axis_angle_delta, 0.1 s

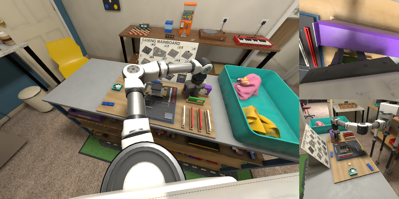R 669 -336 858, 0 0 -100, 6 -100 0, 36. Base. Camera 246 -9 1370, 63 -7 -77, -11 -99 0

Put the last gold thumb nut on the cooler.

position: 0.0 0.0 -0.5; gripper: 0.0
